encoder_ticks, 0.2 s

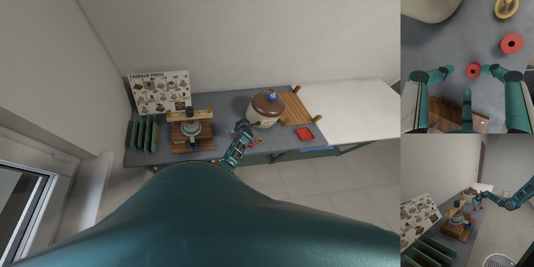R joints 40 18 74 24 -36 152, 521 -321 86, 31 -14 -94, -86 38 -34, 60, tips 0 -38 152, 33 19 152, -33 19 152. Torso joints 780. Base. Camera 96 -8 858, 49 -6 -87, -11 -99 0
2506,2258,2893,2322,1636,3773,60,0,-38,152,33,19,152,-33,19,152,780,0,0,2048

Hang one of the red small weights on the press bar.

2507,2264,2819,2370,1693,3721,60,0,-39,153,34,19,152,-33,19,152,780,0,0,2048
